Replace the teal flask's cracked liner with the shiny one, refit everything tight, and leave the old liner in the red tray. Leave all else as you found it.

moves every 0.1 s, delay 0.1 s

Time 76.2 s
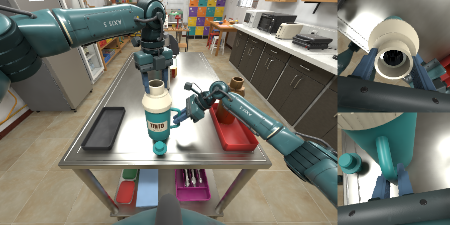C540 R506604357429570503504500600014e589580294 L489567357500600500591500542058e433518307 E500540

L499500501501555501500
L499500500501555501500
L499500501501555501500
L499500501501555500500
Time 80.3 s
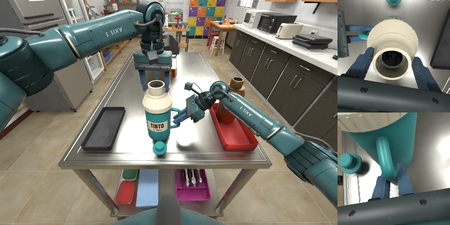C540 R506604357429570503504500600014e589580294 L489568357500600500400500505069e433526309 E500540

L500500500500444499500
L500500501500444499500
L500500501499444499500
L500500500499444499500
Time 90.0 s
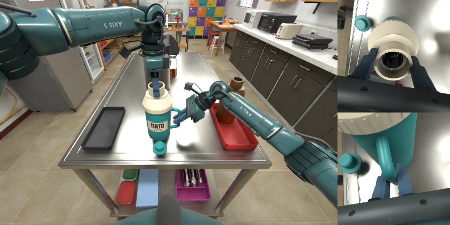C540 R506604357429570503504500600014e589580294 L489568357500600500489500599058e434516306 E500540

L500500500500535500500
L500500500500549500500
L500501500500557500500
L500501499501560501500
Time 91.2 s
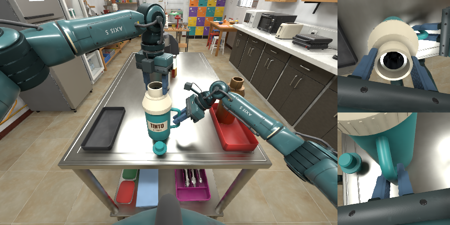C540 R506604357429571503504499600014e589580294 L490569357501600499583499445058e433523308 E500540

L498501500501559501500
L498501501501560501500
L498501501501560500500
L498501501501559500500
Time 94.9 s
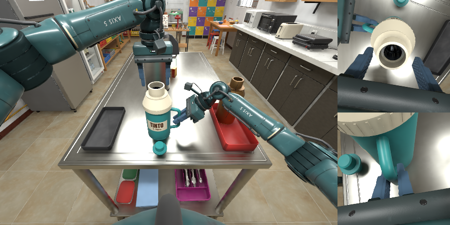C540 R506604357429570505506500600014e589580294 L489560356500600499401500487067e434522308 E500540

L500495467495459493500
L500499464494459493500
L500500464493459493500
L501502465493459493500
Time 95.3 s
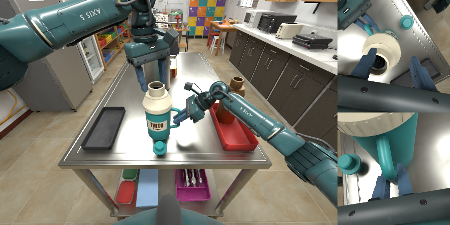C540 R506604357429571505506500600014e589580294 L489557343510599496425505434060e423522306 E500540

L501505468494459492500e470500488
L501509472494459492500
L501514476495459492500
L501521480498459491500
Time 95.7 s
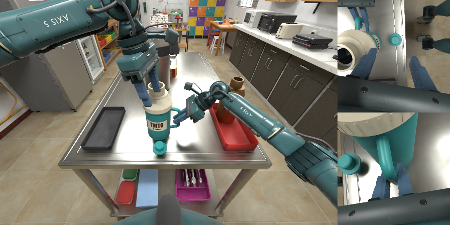C540 R506604357429571505506500600014e589580294 L490559329523597498477504403060e410522301 E500540

L501528484502459489500
L500536488505459488500
L500543494506460489500
L500546498506461489500
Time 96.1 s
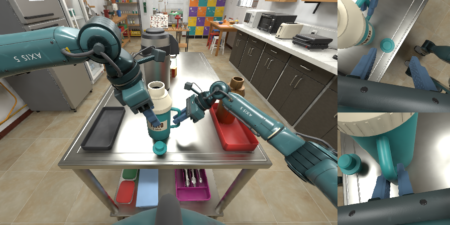C540 R506604357429571505506500600014e589580294 L490571322533593518538505408060e399526295 E500540

L499546499506461489500
L498543499505465490500
L499538500505472492500
L499532501504480495500
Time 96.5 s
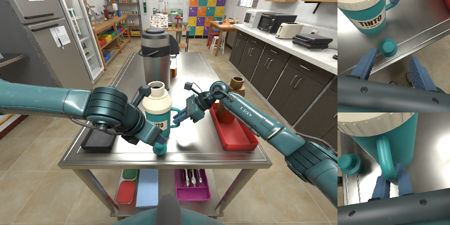C540 R506604357429571505506500600014e589580294 L490590321529585544581502442060e399535297 E500540

L499523501503488497500e510515507
L499514500502494499500e505508503
hold
L500501500
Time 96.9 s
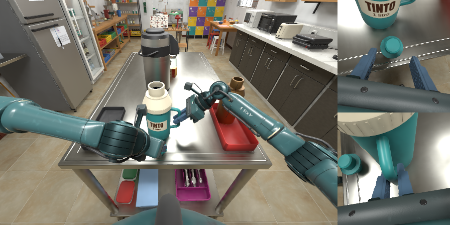C540 R506604357429571504506500600014e589580294 L489601321523581553592500460060e403544300 E500540

hold
hold
hold
L501504503
L502509507
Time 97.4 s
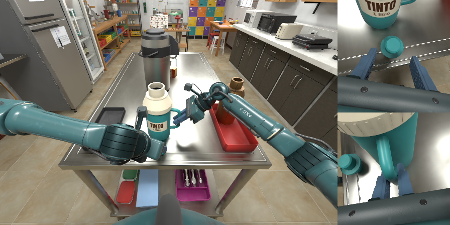C540 R506605357429571504506500600014e589580294 L489602321523581553592500460060e403544300 E500540

L504516512
L505521515500500500488
L505520514
L504515511
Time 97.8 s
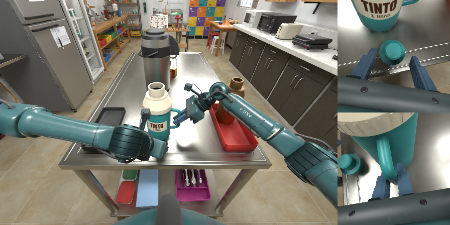C540 R506605357429571504506500600014e589580294 L491608326523582553592500460056e405548301 E500540

L503511508
L502508506
L501504503
hold
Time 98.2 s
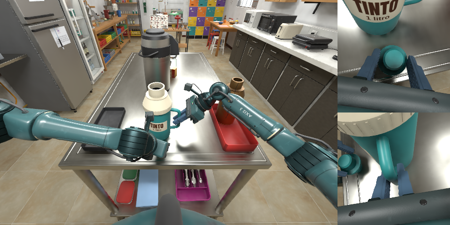C540 R506605357429571504506500600014e589580294 L492614330523581553592500460048e407551302 E500540

hold
L500500500500500500476
hold
hold
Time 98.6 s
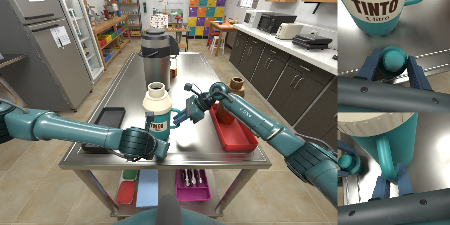C540 R506605357429571504506500600014e589580294 L493614330523581553592500460044e407552302 E500540

hold
hold
hold
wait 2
L500494500
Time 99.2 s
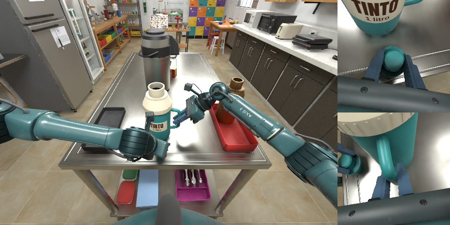C540 R506605357429571504506500600014e589580294 L493614330523581553592500460034e407552302 E500540

L500485500e499489501
L500473500e497481501
L500462499e497477500
Re500498501 L500452499e497472499
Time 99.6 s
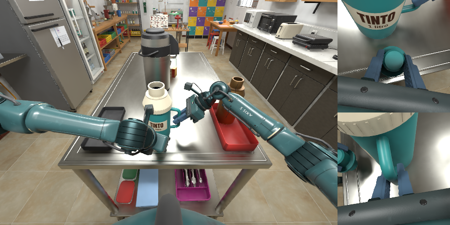C540 R506604357429570504506500600014e589580294 L493605330523581553592500460034e406546302 E500540

L500447499e496467497
R500500500 L500446499e498468496
L501445500e498468495
L501445500
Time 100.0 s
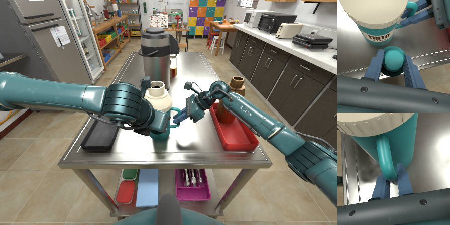C540 R506604357429571504506500600014e589580294 L493582330523581553592500460034e405533301 E500540

L500445500
L499445504
L499448510
L498458521
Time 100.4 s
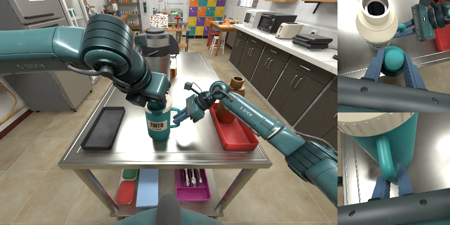C540 R506604357429571504506500600014e589579294 L492558331523582553592500460034e405521298 E500540

L497469531
L497482539500501499500e504497502
L497492543
L495499544
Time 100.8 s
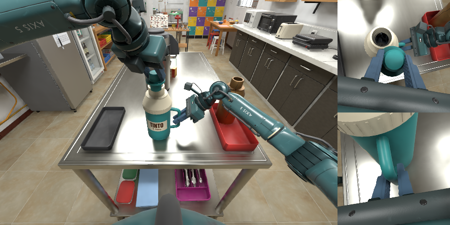C540 R506604357429571504506500600014e589580294 L491547345524582552591500459034e407518298 E500540

L496503539501500500500
L497507526
L499511512
L500508504
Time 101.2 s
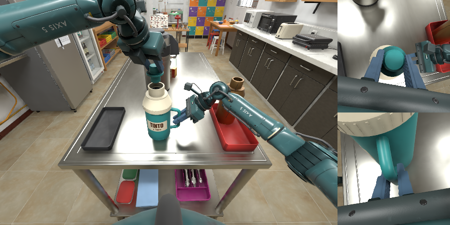C540 R506604357429570504506500600014e589580294 L490549359524582553591500459034e410520300 E500540

hold
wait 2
L499502498
L499503498
L499506499
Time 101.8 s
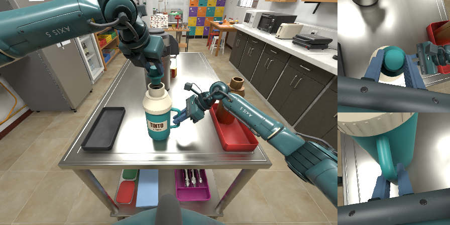C540 R506604357429570504506500600014e589580294 L490551359524581553591500459034e410522301 E500540

L500510499
L500513500
L499514500
L499513500
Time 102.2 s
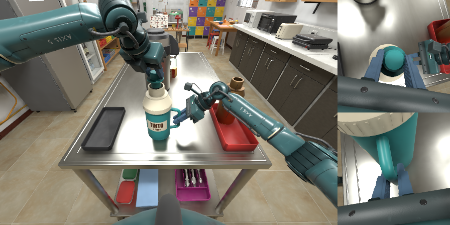C540 R506604357429570504506500600014e589580294 L490555359524581553591500459034e409523301 E500540

L500512500
L500512500
L500511500
L499511500
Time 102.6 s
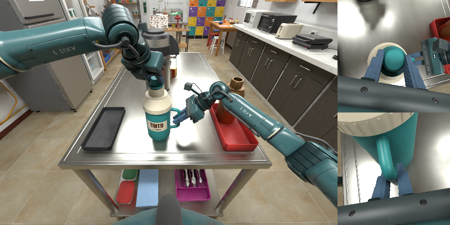C540 R506604357429570504506500600014e589580294 L490560359524581553591500459034e408526301 E500540

L499513500
L499514500
hold
L499510500
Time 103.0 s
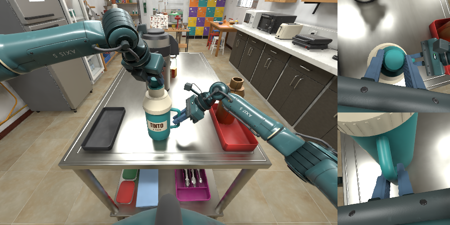C540 R506604357429570505507500600014e589580294 L490560359525580555591500459034e408527301 E500540

L499505500
L499502500
L499499500
L499498499
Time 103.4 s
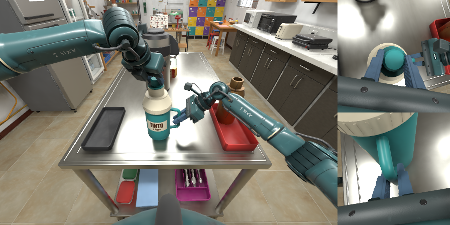C540 R506604357429570505507500600014e589580294 L490560359524580554591500459034e408526301 E500540

hold
L499498499
hold
hold
L500500500500500500500
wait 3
R500500500500500500526 L500500500500500500520
